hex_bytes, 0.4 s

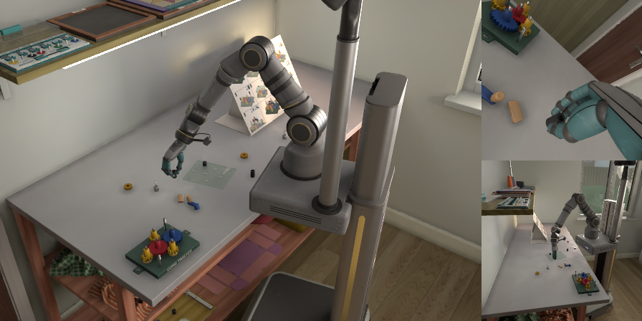R -221 1027 1424, 0 100 1, -81 0 -59, 9, tips 13 29 104, 20 51 105, 5 51 105. Base. Camera 1110, 0 57 82, 100 0 0

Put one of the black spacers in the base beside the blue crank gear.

B6CADB77980E8106F7FFF800800800800800800800800800800800800
